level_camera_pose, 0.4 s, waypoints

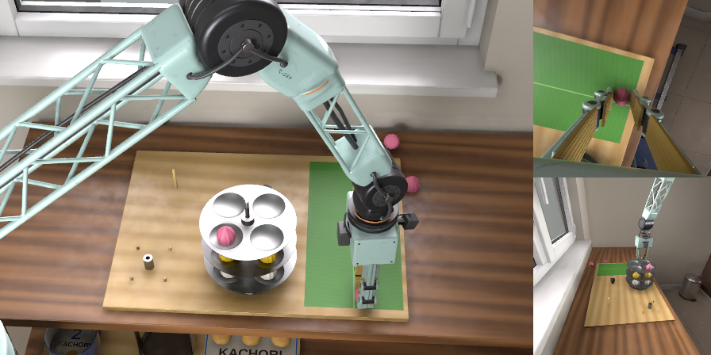R 162 1465 1001, 0 100 0, 5 0 -100, 36. Base. Camera 1509, -2 75 67, 100 2 0
R541866500500600500505500400036 B500500500

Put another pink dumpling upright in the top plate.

R524835503500600500498500400036
